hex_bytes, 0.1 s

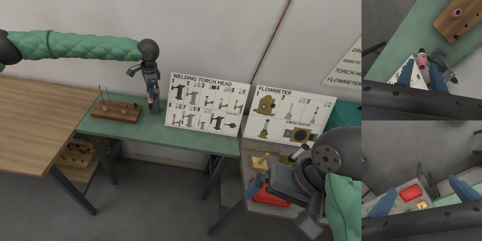R 255 392 121, 0 100 0, -92 0 38, 110. L -97 525 654, 0 100 0, -36 0 93, 33. Base. Camera 1604, 7 73 68, 100 -10 0

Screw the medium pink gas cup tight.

800800800800800800000800800800801803725B30800800800
